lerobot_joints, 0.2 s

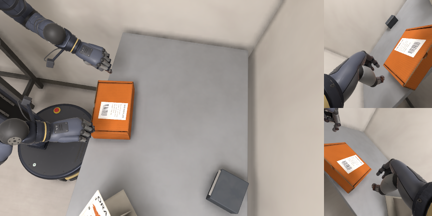R joints 6 31 -28 133 17 -68 20, 450 -111 983, 24 11 -97, 87 42 26, 17, tips 15 24 124, 15 69 126, 6 43 74, -10 40 66, -21 39 59. L joints -8 22 -23 136 -9 -71 15, 434 164 961, 32 14 -94, -92 27 -27, 17, tips 15 -24 124, 15 -69 126, 6 -44 74, -10 -40 66, -22 -39 60. Torso joints 799. Base. Camera 738 -309 1732, -5 41 -91, 98 18 2
{"right_j1.pos": 5.7, "right_j2.pos": 31.2, "right_j3.pos": -27.9, "right_j4.pos": 132.5, "right_j5.pos": 16.5, "right_j6.pos": -68.4, "right_j7.pos": 20.2, "right_grip.pos": 17, "right_thumb_x.pos": 14.8, "right_thumb_y.pos": 24.5, "right_thumb_z.pos": 124.3, "right_index_x.pos": 14.9, "right_index_y.pos": 68.9, "right_index_z.pos": 125.7, "right_middle_x.pos": 6.2, "right_middle_y.pos": 43.5, "right_middle_z.pos": 74.3, "right_ring_x.pos": -9.9, "right_ring_y.pos": 40.1, "right_ring_z.pos": 66.2, "right_little_x.pos": -21.3, "right_little_y.pos": 38.5, "right_little_z.pos": 59.1, "left_j1.pos": -7.9, "left_j2.pos": 21.8, "left_j3.pos": -23.2, "left_j4.pos": 135.7, "left_j5.pos": -8.8, "left_j6.pos": -70.8, "left_j7.pos": 14.9, "left_grip.pos": 18, "left_thumb_x.pos": 15.1, "left_thumb_y.pos": -23.9, "left_thumb_z.pos": 124.3, "left_index_x.pos": 14.9, "left_index_y.pos": -69.3, "left_index_z.pos": 125.6, "left_middle_x.pos": 6.4, "left_middle_y.pos": -43.6, "left_middle_z.pos": 74.3, "left_ring_x.pos": -9.6, "left_ring_y.pos": -40.1, "left_ring_z.pos": 66.2, "left_little_x.pos": -21.7, "left_little_y.pos": -39.4, "left_little_z.pos": 60.0, "t1.pos": 799.3, "forward.pos": 0.0, "left.pos": 0.0, "turn_left.pos": 0.0}

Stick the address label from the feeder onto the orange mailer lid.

{"right_j1.pos": 5.8, "right_j2.pos": 31.2, "right_j3.pos": -27.9, "right_j4.pos": 132.4, "right_j5.pos": 16.6, "right_j6.pos": -68.3, "right_j7.pos": 20.1, "right_grip.pos": 17, "right_thumb_x.pos": 14.3, "right_thumb_y.pos": 24.6, "right_thumb_z.pos": 124.3, "right_index_x.pos": 14.7, "right_index_y.pos": 69.2, "right_index_z.pos": 125.7, "right_middle_x.pos": 6.1, "right_middle_y.pos": 43.8, "right_middle_z.pos": 73.9, "right_ring_x.pos": -10.0, "right_ring_y.pos": 40.2, "right_ring_z.pos": 65.4, "right_little_x.pos": -20.8, "right_little_y.pos": 38.6, "right_little_z.pos": 59.0, "left_j1.pos": -21.5, "left_j2.pos": 17.6, "left_j3.pos": -25.4, "left_j4.pos": 134.4, "left_j5.pos": -24.9, "left_j6.pos": -54.4, "left_j7.pos": 23.7, "left_grip.pos": 18, "left_thumb_x.pos": 15.2, "left_thumb_y.pos": -23.7, "left_thumb_z.pos": 124.3, "left_index_x.pos": 14.4, "left_index_y.pos": -69.3, "left_index_z.pos": 125.5, "left_middle_x.pos": 6.1, "left_middle_y.pos": -43.6, "left_middle_z.pos": 74.9, "left_ring_x.pos": -9.6, "left_ring_y.pos": -40.1, "left_ring_z.pos": 66.7, "left_little_x.pos": -21.5, "left_little_y.pos": -39.4, "left_little_z.pos": 60.1, "t1.pos": 799.4, "forward.pos": 0.0, "left.pos": 0.0, "turn_left.pos": 0.0}
